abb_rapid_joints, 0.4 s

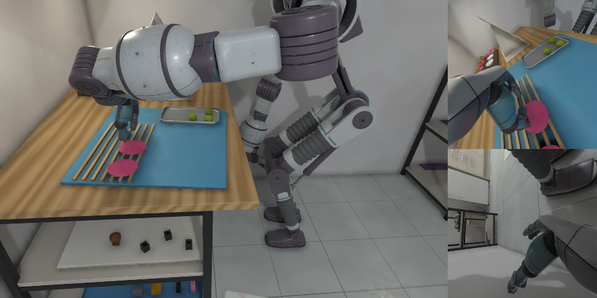R joints 37 16 -66 24 60 -84 -54, 5 -358 232, -80 -60 1, -47 62 -62, 119, tips 21 -14 152, 30 130 154, 6 130 155. L joints 127 78 -108 92 129 -70 -85, 626 489 866, 1 0 -100, -4 100 0, 15, tips 24 -33 134, 25 -83 135, 9 -54 93. Torso joints 381. Base. Camera 333 1229 1306, 2 -84 -54, -100 -5 3
T_ROB_R: MoveAbsJ [36.8,16.3,-65.7,23.5,60.0,-83.9,-53.8], vmax, fine, tool0;
T_ROB_R: g_MoveTo 119.0;
T_ROB_R: Set_thumb [21.3,-13.6,151.9];
T_ROB_R: Set_index [29.9,129.6,153.6];
T_ROB_R: Set_middle [5.8,130.3,154.5];
T_ROB_L: MoveAbsJ [126.8,78.2,-108.1,92.2,128.8,-70.0,-85.2], vmax, fine, tool0;
T_ROB_L: g_MoveTo 14.8;
T_ROB_L: Set_thumb [24.0,-33.5,133.7];
T_ROB_L: Set_index [25.5,-83.3,135.4];
T_ROB_L: Set_middle [8.7,-54.0,92.8];
Set_torso [380.7];
Set_base [0.0,0.0,0.0];

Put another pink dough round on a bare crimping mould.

T_ROB_R: Set_thumb [21.2,-13.5,151.9];
T_ROB_R: Set_index [30.0,129.5,153.6];
T_ROB_R: Set_middle [5.7,130.2,154.5];
T_ROB_L: MoveAbsJ [126.4,78.7,-108.0,91.8,128.6,-70.4,-85.8], vmax, fine, tool0;
T_ROB_L: Set_thumb [24.0,-33.3,133.7];
T_ROB_L: Set_index [25.3,-82.7,135.4];
T_ROB_L: Set_middle [8.7,-53.9,92.4];
Set_base [0.1,-0.1,0.0];
